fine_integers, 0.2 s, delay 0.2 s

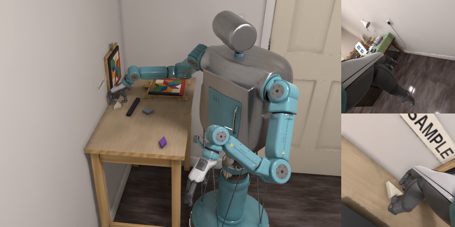R 298 -683 28, 0 0 -100, 64 -77 0, 24, tips 16 19 107, 17 73 107, 6 44 73. L 507 242 149, 0 0 -100, -95 -31 0, 96, tips 15 12 123, 21 -106 124, 4 -106 125. Base. Camera 1147 914 1052, -52 -67 -53, -79 62 0
29796,-68288,2767,29507,10691,-40,2390,1578,1937,10653,1663,7295,10667,604,4360,7313,50734,24163,14856,25374,-18513,-24,9600,1518,1196,12311,2121,-10564,12425,410,-10617,12530,0,0,0

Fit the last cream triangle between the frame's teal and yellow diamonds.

29706,-68224,2384,29511,10687,-41,2657,1668,1850,10607,1563,7495,10767,576,4354,7483,50730,24171,14850,25374,-18512,-24,9600,1516,1195,12311,2121,-10563,12425,410,-10616,12530,-15,-8,-1
